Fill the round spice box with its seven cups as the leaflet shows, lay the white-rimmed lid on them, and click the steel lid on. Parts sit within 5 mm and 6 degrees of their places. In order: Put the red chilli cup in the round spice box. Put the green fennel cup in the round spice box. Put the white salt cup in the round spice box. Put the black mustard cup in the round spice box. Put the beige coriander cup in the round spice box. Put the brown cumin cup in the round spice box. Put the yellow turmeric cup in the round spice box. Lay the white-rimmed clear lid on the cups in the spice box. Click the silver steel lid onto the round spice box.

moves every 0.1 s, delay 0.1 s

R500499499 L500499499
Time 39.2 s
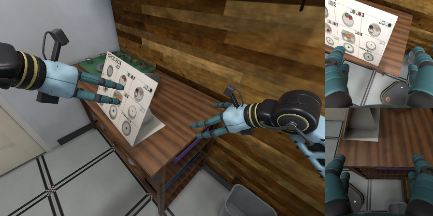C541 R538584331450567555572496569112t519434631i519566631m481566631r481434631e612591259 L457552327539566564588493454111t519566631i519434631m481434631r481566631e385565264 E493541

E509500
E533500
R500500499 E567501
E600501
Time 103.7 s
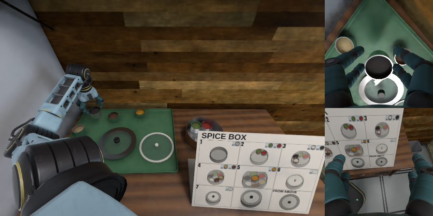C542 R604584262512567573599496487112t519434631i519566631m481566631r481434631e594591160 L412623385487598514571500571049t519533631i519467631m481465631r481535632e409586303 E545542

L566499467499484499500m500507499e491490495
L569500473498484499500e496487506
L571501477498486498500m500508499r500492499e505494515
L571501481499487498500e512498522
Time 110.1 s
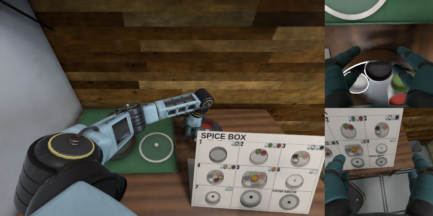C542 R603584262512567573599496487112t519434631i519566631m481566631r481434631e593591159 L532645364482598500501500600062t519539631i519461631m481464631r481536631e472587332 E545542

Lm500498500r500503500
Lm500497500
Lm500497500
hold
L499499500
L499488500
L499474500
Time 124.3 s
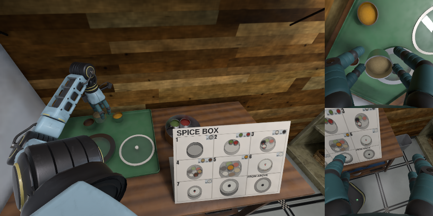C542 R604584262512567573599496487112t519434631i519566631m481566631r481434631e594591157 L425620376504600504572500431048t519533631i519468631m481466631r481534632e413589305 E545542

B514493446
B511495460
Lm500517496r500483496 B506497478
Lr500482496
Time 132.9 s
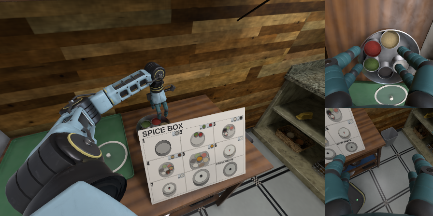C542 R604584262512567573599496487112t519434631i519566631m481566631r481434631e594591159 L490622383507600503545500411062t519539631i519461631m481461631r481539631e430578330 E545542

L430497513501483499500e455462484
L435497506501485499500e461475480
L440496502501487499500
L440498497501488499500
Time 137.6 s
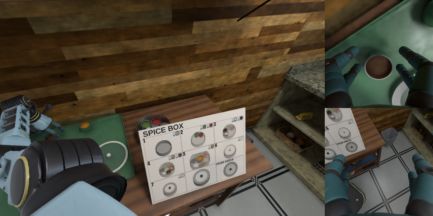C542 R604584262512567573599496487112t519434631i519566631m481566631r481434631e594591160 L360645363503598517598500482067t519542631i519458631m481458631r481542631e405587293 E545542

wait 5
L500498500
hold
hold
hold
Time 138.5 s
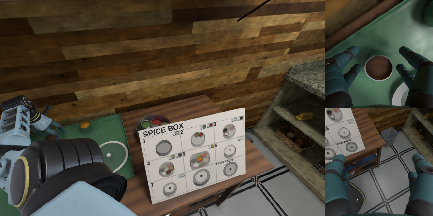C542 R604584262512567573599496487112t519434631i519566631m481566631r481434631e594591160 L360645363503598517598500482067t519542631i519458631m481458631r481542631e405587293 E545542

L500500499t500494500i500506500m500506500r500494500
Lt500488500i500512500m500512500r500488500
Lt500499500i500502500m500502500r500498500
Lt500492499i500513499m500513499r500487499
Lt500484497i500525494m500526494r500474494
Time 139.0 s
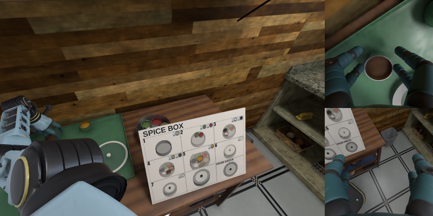C542 R604584262512567573599496487112t519434631i519566631m481566631r481434631e594591160 L360645363503598517598500482054t519536631i519465631m481464631r481536631e405587293 E545542

Lt500473492i500539486m500540486r500460486
Lt500478493i500533487m500540485r500460485
Lt500510503i500485504m500504500r500496500
L501492499500501500500t500521506i500470509m500501500r500499500
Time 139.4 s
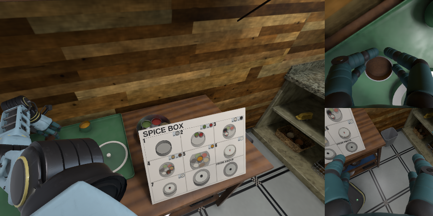C542 R604584262512567573599496487112t519434631i519566631m481566631r481434631e594591159 L360645363503598517598500482000t519511625i519499621m481467631r481533631e405587293 E545542

L501479499500502500500r500498500
L505463501500508500500m500503500
L513450503500517500500r500496500
L525447509500525500500m500505500e494489501
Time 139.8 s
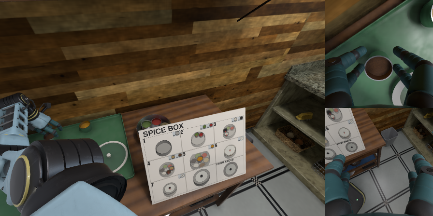C542 R604584262512567573599496487112t519434631i519566631m481566631r481434631e594591159 L361638363504598517597500477048t519533631i519469631m481465631r481535631e403585291 E545542

L539454515499529500500m500505499r500495499
L550467520499531500500
L557480523499531500500m500506499
L561490521500531499500r500494499
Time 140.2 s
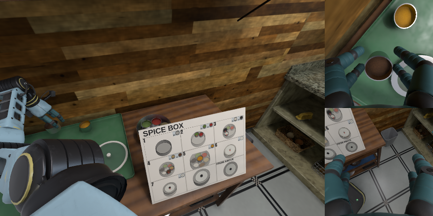C542 R604584262512567573599496487112t519434631i519566631m481566631r481434631e594591160 L373624368508599515585501448049t519533631i519467631m481465631r481535631e402582293 E545542

L563496517500531499500
L566498511500531499500m500507499e506506507
L569499506500531499500r500493500
L571499502500529499500
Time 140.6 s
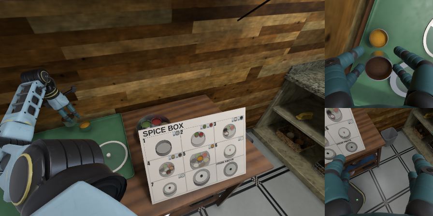C542 R604584262513567573599496487112t519434631i519566631m481566631r481434631e594591159 L393623374512599511562501422049t519533631i519467631m481465631r481535631e404584295 E545542

L571499498500527498500m500508499
L571499495499525498500r500492499
L571499493499524499500e499496505
L571499491499522499500m500508499e499493507
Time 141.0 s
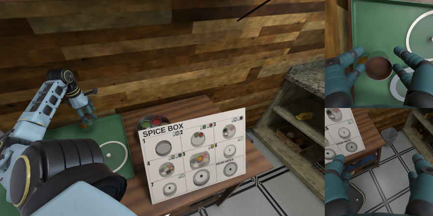C542 R604584262512567573599496487112t519434631i519566631m481566631r481434631e594591159 L416623374515599507536501407049t519533631i519467631m481466631r481535631e404585296 E545542

L571500489500521499500m500509499r500491499
L570500488500520498500
L570499487500521498500
L570499486499520498500m500510499
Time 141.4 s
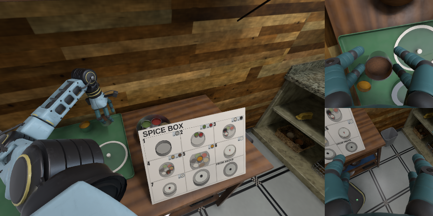C542 R604584262512567573599496487112t519434631i519566631m481566631r481434631e594591159 L439623371516599503513501401049t519533631i519467631m481466631r481534631e405583300 E545542

L570499485499519499500r500490498
L569499485500518499500
L570499485500517499500m500510499
L570500485500517498500m500511499
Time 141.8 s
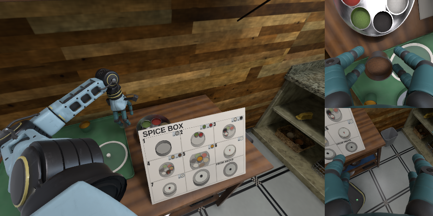C542 R604584262512567573599496487112t519434631i519566631m481566631r481434631e594591159 L462623367516599499492500400049t519533631i519467631m481466631r481534631e408578308 E545542

L570500485500518498500r500489498
L570501485500521498500r500489499
L568501485500523499500m500512498e536412552
L560503486500525499500
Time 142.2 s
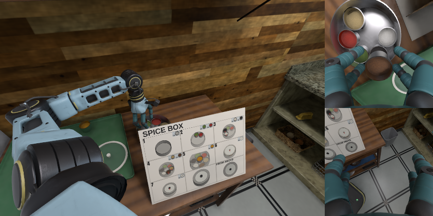C542 R604584262513567573599496487112t519434631i519566631m481566631r481434631e594591159 L485623362516599495470500405049t519533631i519467631m481466631r481534631e415561324 E545542

L551505487500527499500
L539506489499527498500m500512498r500488498
L525506492499523498500m500512498
L512505495500516498500m500513498
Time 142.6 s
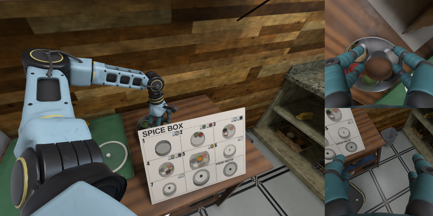C542 R604584262512567573599496487112t519434631i519566631m481566631r481434631e593591159 L501625358513599490444499417049t519533631i519467631m481466631r481534631e431540333 E545542

L504502498500509498500r500487498
L501500499
hold
Lr500486498
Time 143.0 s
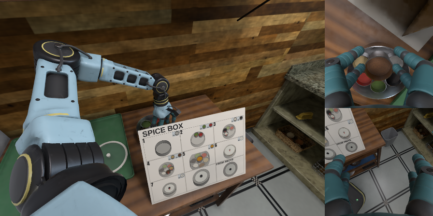C542 R604584262512567573599496487112t519434631i519566631m481566631r481434631e594591159 L503626357513598488435500424049t519533631i519467631m481466631r481534631e433539334 E545542

Lm500514498
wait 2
L500509498m500514497r500486497
L502519497r500485497
L502527497m500515497
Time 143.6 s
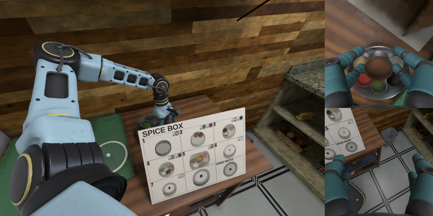C542 R604584262512567573599496487112t519434631i519566631m481566631r481434631e594591159 L503628357513598488435500424049t519533631i519467631m481466631r481534631e434539335 E545542

L502528498
L501529498
L500528498501500500500r500485497
L499526498
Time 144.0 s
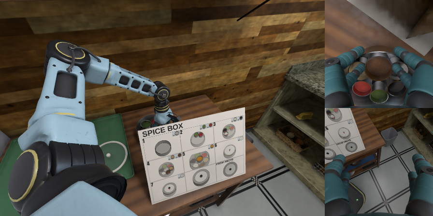C542 R604584262512567573599496487112t519434631i519566631m481566631r481434631e594591159 L504637357513598488435499424049t519533631i519467631m481466631r481534631e439541337 E545542

L499521499m500516497r500484497
L499513499
hold
hold
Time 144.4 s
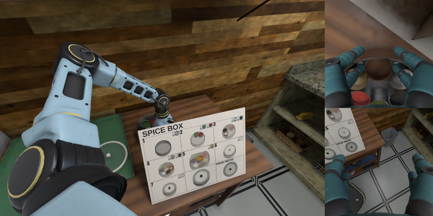C542 R604584262512567573599496487112t519434631i519566631m481566631r481434631e594591159 L504644357513599489435500424049t519533631i519467631m481466631r481534631e442542338 E545542

L500500499
Lm500517497
Lr500483497
Lt500507500i500493500m500510498r500490498
Lm500509498r500491498
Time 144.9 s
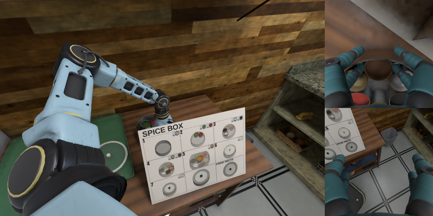C542 R604584262512567573599496487112t519434631i519566631m481566631r481434631e594591159 L504644357513599489435500424050t519533631i519467631m481466631r481534631e442542338 E545542

L500500499t500505500m500508499r500492499
L500500498m500507499r500493499
L501500498m500506499r500494499
L501499497m500505499r500495499
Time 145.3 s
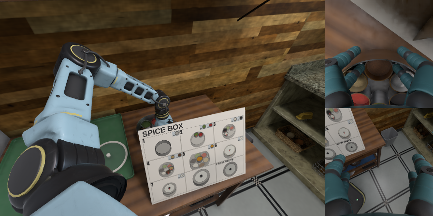C542 R604584262512567573599496487112t519434631i519566631m481566631r481434631e594591159 L504645357513599489435500424062t519539631i519461631m481465631r481534631e442542338 E545542

Lm500504499r500496499
L501499498m500503500r500497500
Lm500502500r500498500
Lr500499500
Lm500501500r500501500
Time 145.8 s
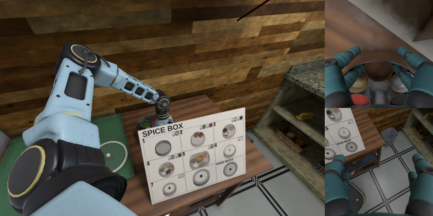C542 R604584262512567573599496487112t519434631i519566631m481566631r481434631e594591159 L504645356513599489435500424062t519539631i519461631m481464631r481536631e443542338 E545542

Lm500500501
Lm500499500r500502500
Lm500498500r500502500
Lm500497500r500503500
Lm500496500r500503500
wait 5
L499500499
hold
hold
L499499499
hold
hold
L499484499
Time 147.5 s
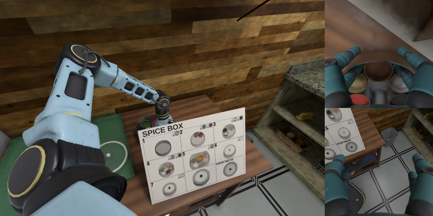C542 R604584262512567573599496487112t519434631i519566631m481566631r481434631e594591159 L504645356513599489435500424062t519539631i519461631m481461631r481539631e443542338 E545542

L499469499500499500500
L497456502498491498500
L493453504497482496500
L485456510496474493500
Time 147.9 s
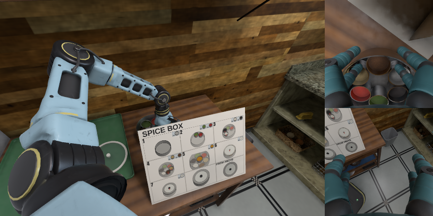C542 R603584262512567573599496487112t519434631i519566631m481566631r481434631e593591159 L504635357515598489439500421062t519539631i519461631m481461631r481539631e435540335 E545542

L475461515495470492500
L464470520495468490500e439577464
L454477525496467490500e448599455
L444486529497468491500
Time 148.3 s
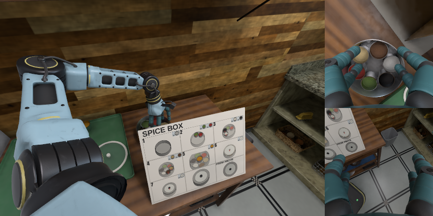C542 R604584262512567573599496487112t519434631i519566631m481566631r481434631e594591159 L496622362528596491467501406062t519539631i519461631m481461631r481539631e416560324 E545542

L435492531498468492500
L431497531499468492500
L429499529500467492500
L428500525501466491500
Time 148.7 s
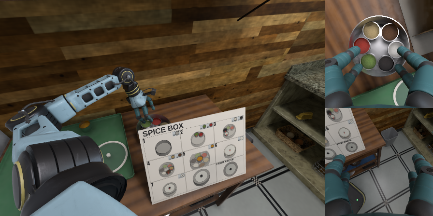C542 R604584262512567573599496487112t519434631i519566631m481566631r481434631e594591159 L477619373540591501502500400062t519539631i519461631m481461631r481539631e409580310 E545542

L427500521502465491500
L426500516503465491500
L425500512504465492500
L425500506505465493500
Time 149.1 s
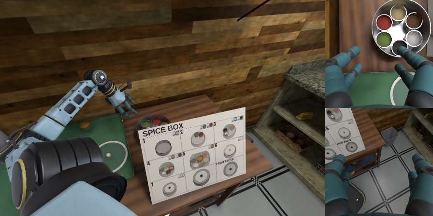C542 R604584262512567573599496487112t519434631i519566631m481566631r481434631e594591160 L454618380547586520540500408062t519539631i519461631m481461631r481539631e407589296 E545542

L425500501506466493500
L424500496506466493500
L424500492507467494500
L425501488507469495500
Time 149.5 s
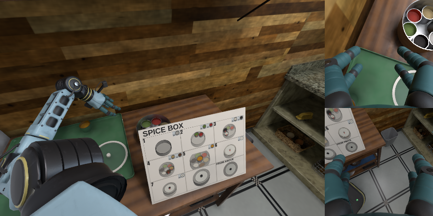C542 R604584262512567573599496487112t519434631i519566631m481566631r481434631e594591160 L430618382543580542571499429062t519539631i519461631m481460631r481539631e407595283 E545542

L426504487508470496500
L430509486509469496500
L436514487509467497500
L448520488510466497500e517516467
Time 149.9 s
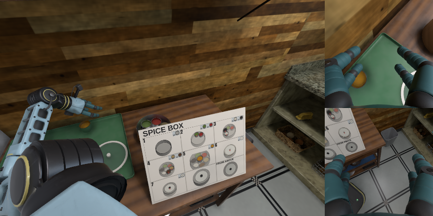C542 R604584262512567573599496487112t519434631i519566631m481566631r481434631e594591160 L407620379530573561590500457062t519539631i519460631m481460631r481539631e410599272 E545542

L460524490510467498500
L475524493508472499500
L487521495506478500500
L494514497504487501500
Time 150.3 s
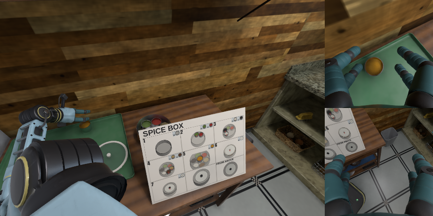C542 R604584262512567573599496487112t519434631i519566631m481566631r481434631e594591160 L394627377508566574600499490062t519539631i519460631m481460631r481539631e416605264 E545542

hold
hold
L499501499500499500500
hold
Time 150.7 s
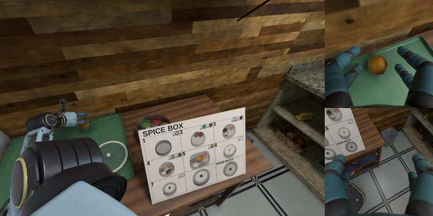C542 R604584262512567573599496487112t519434631i519566631m481566631r481434631e594591160 L393630376501564577600500498062t519539631i519460631m481460631r481539631e418606263 E545542

hold
hold
L499509503t500503500i500497500m500497500r500503500
L498519506
L497526508i500498500m500498500
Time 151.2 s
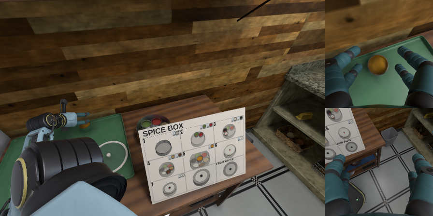C542 R604584262512567573599496487112t519434631i519566631m481566631r481434631e594591160 L393632377501564576600500499066t519541631i519459631m481459631r481541631e418607264 E545542

L498528509
L498525508
L499521507
L500513504
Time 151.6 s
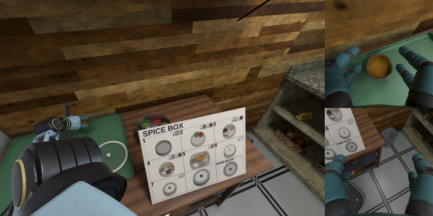C542 R604584262512567573599496487112t519434631i519566631m481566631r481434631e594591160 L392641380501564576600500499067t519542631i519458631m481458631r481542631e419608267 E545542

hold
hold
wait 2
L500500500t500488500i500512500m500512500r500488500
L500501500t500493500i500511500m500510500r500489500
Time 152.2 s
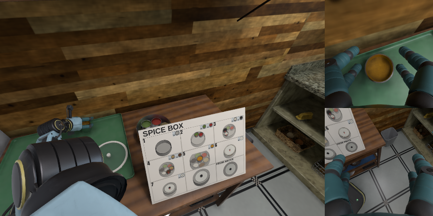C542 R604584262512567573599496487112t519434631i519566631m481566631r481434631e594591160 L392643380501564576600500499067t519542631i519458631m481458631r481541631e420608267 E545542

Lt500497500i500504500m500504500r500496500
Lt500495500i500505500r500502500
Lt500489498i500515497m500517497r500484497
Lt500478495i500530491m500533491r500468491
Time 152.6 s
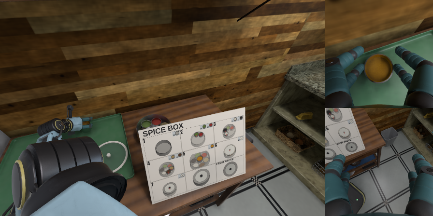C542 R604584262512567573599496487112t519434631i519566631m481566631r481434631e594591160 L392643381501564576600500499049t519533631i519467631m481464631r481536631e420608267 E545542

Lt500475491i500538484m500542484r500457484
Lt500506501i500491502m500504500r500496500
L500492499t500517504i500476506m500501500r500498500e501501500
L500480499500502500500m500502500e497497500
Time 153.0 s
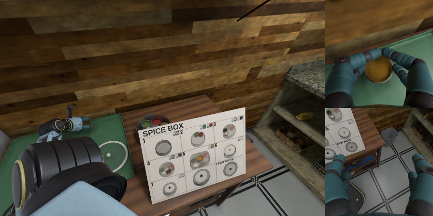C542 R604584262512567573599496487112t519434631i519566631m481566631r481434631e594591160 L392643381501564576600500499012t519518628i519490626m481466631r481534631e420608267 E545542

L503468499501507500500i500485503r500497500e491492500
L508461499501514500500m500504499r500496500e484487501
L517461498500520500500m500505499
L528464497500523500500r500495500
